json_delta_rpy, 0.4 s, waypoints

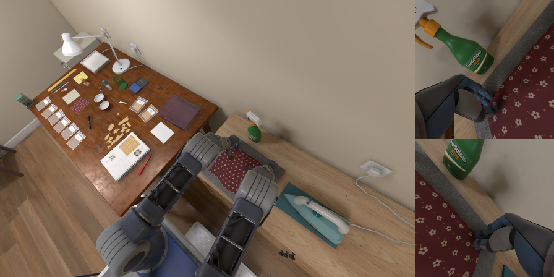R 789 -12 27, 1 0 -100, 100 -6 1, 0, tips 12 31 106, 18 42 105, 3 42 106, -11 38 102. L 796 214 26, 1 0 -100, -100 6 -1, 9, tips 13 -21 104, 17 -45 106, 3 -40 105, -10 -39 102. Camera 447 -153 1091, 24 44 -87, 63 -75 -20

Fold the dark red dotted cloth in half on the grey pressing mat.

{"right": {"position": {"x": -1.1, "y": -0.6, "z": -2.6}, "rotation": {"roll": 0.0, "pitch": 0.1, "yaw": -0.5}, "thumb": {"thumb_x": 1.2, "thumb_y": 16.2, "thumb_z": -5.3}, "index": {"index_x": -1.4, "index_y": -9.6, "index_z": -4.0}, "middle": {"middle_x": 0.0, "middle_y": -4.6, "middle_z": -2.5}, "ring": {"ring_x": 0.0, "ring_y": 0.2, "ring_z": 0.0}}, "left": {"position": {"x": -2.3, "y": 0.5, "z": -3.0}, "rotation": {"roll": -0.1, "pitch": 0.1, "yaw": -0.3}, "grip": 0.00, "thumb": {"thumb_x": 1.1, "thumb_y": -15.3, "thumb_z": -3.0}, "index": {"index_x": -0.9, "index_y": 10.2, "index_z": -3.0}, "middle": {"middle_x": 0.0, "middle_y": 2.0, "middle_z": -1.7}, "ring": {"ring_x": 0.1, "ring_y": -0.9, "ring_z": 0.2}}}
